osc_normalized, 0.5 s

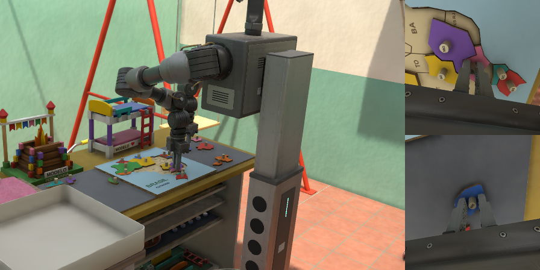R 493 -184 31, 0 0 -100, 100 0 0, 21. L 338 54 36, 0 0 -100, -96 26 0, 10. Base. Camera -889 1477 798, 58 -75 -31, -78 -63 7

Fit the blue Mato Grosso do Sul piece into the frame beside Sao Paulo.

[-0.003, -0.003, 0.069, 0.000, 0.000, 0.000, 1.00, 0.000, 0.001, 0.059, 0.000, 0.000, 0.000, 0.62, 0.000, 0.000, 0.000]
